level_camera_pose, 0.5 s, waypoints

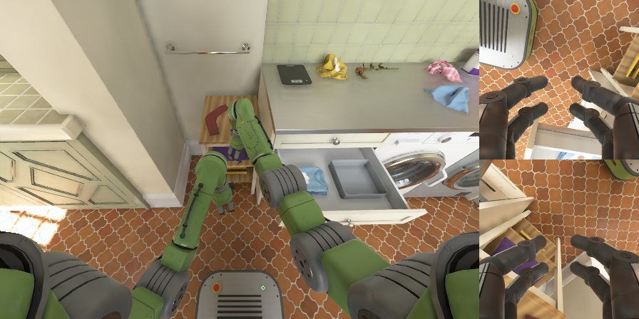R 5 654 514, -1 100 -1, -67 -1 -74, 26, tips 18 -21 147, 18 21 147, -18 21 147, -18 -21 147. L -52 659 287, 9 100 3, -26 0 97, 26, tips 18 21 147, 18 -21 146, -18 -21 146, -18 21 146. Base. Head 0 53. Camera 844, 0 80 60, 100 0 0
R501663379499600499433499426026t500500500i500500500m500500500r500500500 L487665322509600503474500597026t500500500i500500500m500500500r500500500 B500500500 E500500

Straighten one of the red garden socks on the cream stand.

R502664379499600499433499426026t500500501 L488665322508600504474498597026t500501500m500500499 B503515510 E502500
